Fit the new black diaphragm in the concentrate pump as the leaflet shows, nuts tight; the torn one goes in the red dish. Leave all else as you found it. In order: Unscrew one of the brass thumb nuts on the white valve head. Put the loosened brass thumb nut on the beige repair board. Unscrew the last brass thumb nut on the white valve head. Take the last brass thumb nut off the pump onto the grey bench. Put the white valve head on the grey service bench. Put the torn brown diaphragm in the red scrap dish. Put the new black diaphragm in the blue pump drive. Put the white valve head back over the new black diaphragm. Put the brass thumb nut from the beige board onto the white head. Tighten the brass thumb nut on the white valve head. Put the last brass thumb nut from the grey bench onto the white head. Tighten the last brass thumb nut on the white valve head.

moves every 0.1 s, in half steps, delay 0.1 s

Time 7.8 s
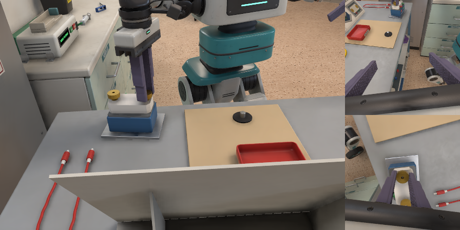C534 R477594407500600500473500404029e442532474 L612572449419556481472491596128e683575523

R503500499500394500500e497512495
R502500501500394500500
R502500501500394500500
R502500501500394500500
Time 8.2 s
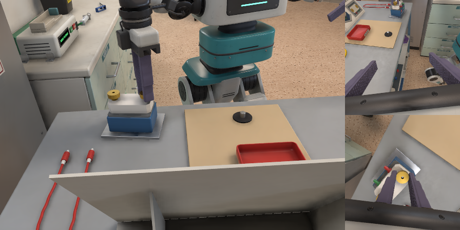C534 R477594407500600500551500414029e442535473 L612572449419556481472491596128e683575523

R502500501500394500500e497512495
R502500501500392500500
R500500500500392500500
R500500500500418500500
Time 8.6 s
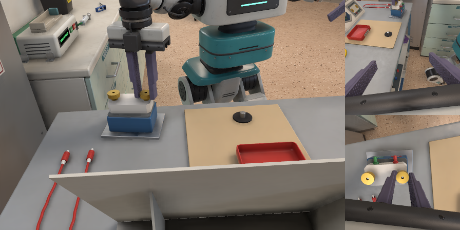C534 R477594407500600500598500480029e441537472 L612572449419556481472491596128e683575523

R500500500500462500500
hold
hold
R500500500500504500514
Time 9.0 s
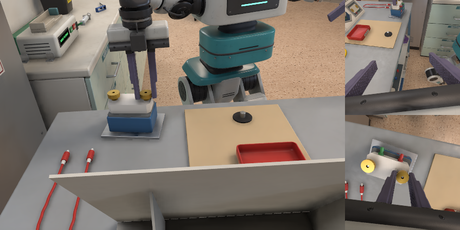C534 R477594407500600500600500507029e441537472 L612572449419556481472491596128e683575523

R500500500500512500508
R500500500500546500500
R500500500500584500500e502496501
R500500500500598500500
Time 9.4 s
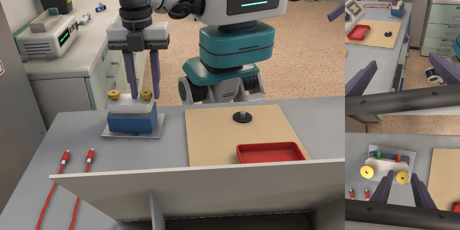C534 R477594407500600500598500481043e441536473 L612572449419556481472491596128e683575523

R500500500500600500500
R500498500500602500500e502496501
R500500500500602500500
R500500500500602500500
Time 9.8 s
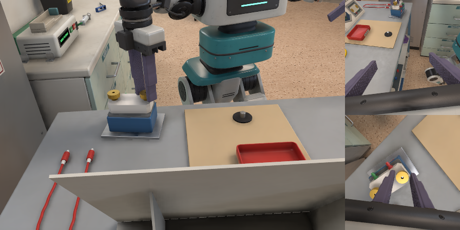C534 R477594407500600500557500418037e442535473 L612572449419556481472491596128e683575523

R502500501500602500500
R500500500500602500500
R500500500500602500500e499496502
R500500500500602500500
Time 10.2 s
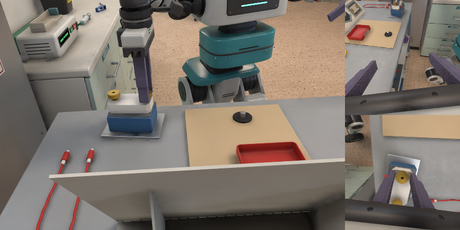C534 R477594407500600500481500402037e443533473 L612572449419556481472491596128e683575523

R499502502500600500500
R500500500498600499500
R500498500500602500500
R500498500500602500500
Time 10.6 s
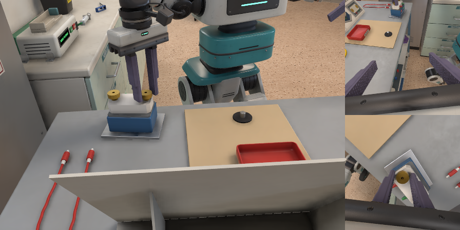C534 R477594407500600500418500443037e443531474 L612572449419556481472491596128e683575523

R501500498499602502500e506490502
R500500500500602500500
R500502500500602500500
R500500500500600500500
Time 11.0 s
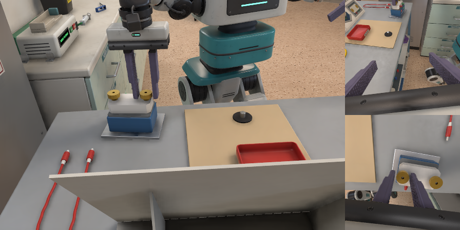C534 R477594407500600500402500519037e444528475 L612572449419556481472491596128e683575523

R500498500500600500500
R500500500500602500500
R500500500500602500500e509484503
R500500500500600500500
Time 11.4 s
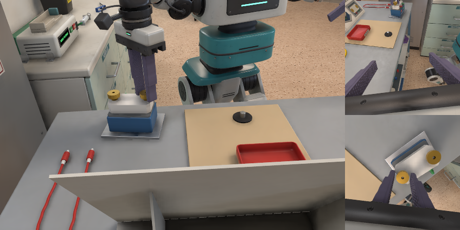C534 R477594407500600500444500583037e447523476 L612572449419556481472491596128e683575523

R500500500502602501500
R500500500500602500500
R500500500499600502500e515480505
R499500502500600500500
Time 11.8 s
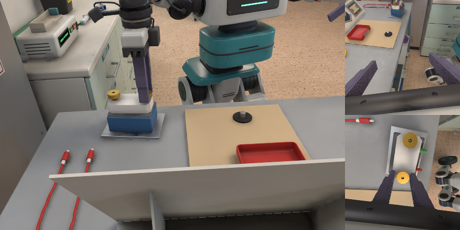C534 R477594407500600500518500598037e450519477 L612572449419556481472491596128e683575523

R500500500500594500484
R500498500500556500500
R500498500500508500500
R500500500500456500500
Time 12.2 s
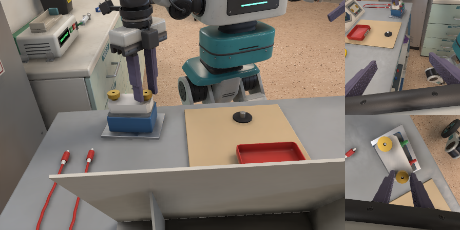C534 R477594407500600500566500576033e453515478 L612572449419556481472491596128e683575523

R500500500500416500500
R500500500500402500500
R500500500500400500500
R500500500500398500500e479528493
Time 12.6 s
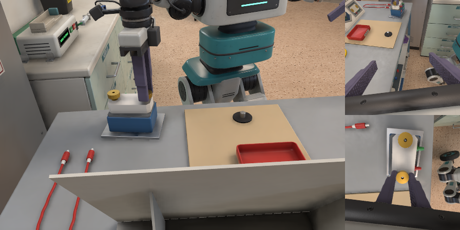C534 R477594407500600500510500600029e450518477 L612572449419556481472491596128e683575523

R500500500500398500500
R500500500500398500500
R500500500500398500500
R500500500500398500500
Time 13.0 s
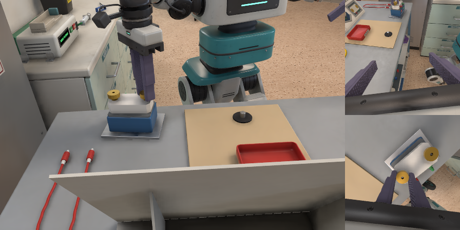C534 R477594407500600500436500577029e446523476 L612572449419556481472491596128e683575523

R500500500500398500500
R500500500502398501500e492522493
R500500500502400501500
R500500500500400500500
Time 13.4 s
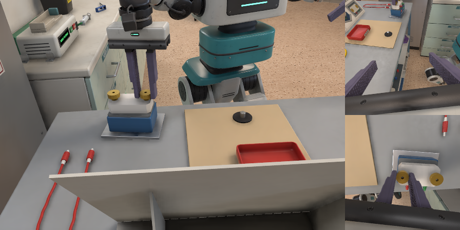C534 R477594407500600500400500509029e444527475 L612572449419556481472491596128e683575523

R500500500500398500500
R500500500500398500500
R500500500500398500500
R500500500500398500500
